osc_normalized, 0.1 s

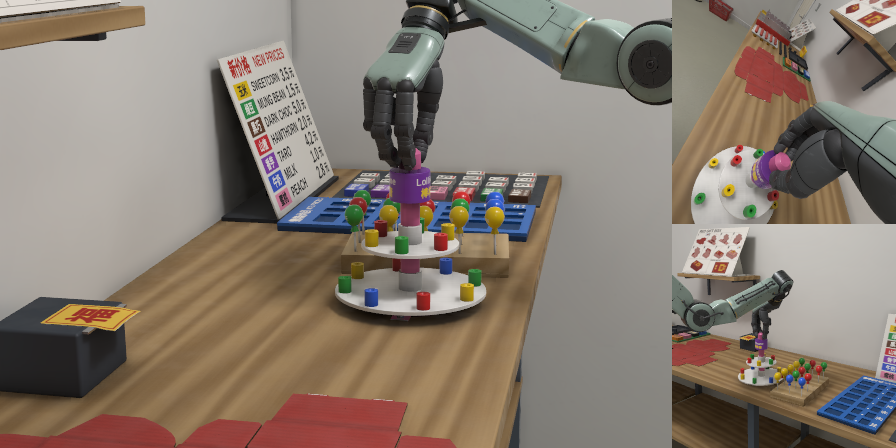R 651 -101 1059, 0 0 -100, 31 95 0, 25, tips 19 34 149, 31 77 151, 8 78 150, -13 48 80. Base. Camera 317 1330 1324, 28 -93 -24, -96 -29 -2

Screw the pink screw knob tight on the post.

[0.000, 0.005, 0.000, 0.000, -0.001, -0.011, 0.87, 0.005, 0.033, -0.006, -0.004, -0.020, 0.000, 0.005, -0.014, 0.000, 0.000, 0.000, -0.013, 0.000, 0.000, 0.000]
